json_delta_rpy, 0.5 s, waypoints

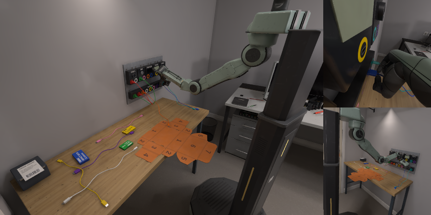R 866 52 175, 44 8 -90, 23 -97 2, 2, tips 20 44 128, 23 77 134, 8 54 76, -14 51 67. Base. Camera -363 880 689, 74 -50 -45, -56 -83 0

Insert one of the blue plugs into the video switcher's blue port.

{"arm": {"position": {"x": -28.0, "y": -10.4, "z": 19.1}, "rotation": {"roll": 0.5, "pitch": 0.2, "yaw": 1.3}, "grip": 0.08, "thumb": {"thumb_x": 1.0, "thumb_y": -5.9, "thumb_z": 0.9}, "index": {"index_x": 0.0, "index_y": 1.4, "index_z": -1.2}, "middle": {"middle_x": 0.0, "middle_y": -1.0, "middle_z": 4.0}, "ring": {"ring_x": 0.0, "ring_y": -1.0, "ring_z": 4.0}}}
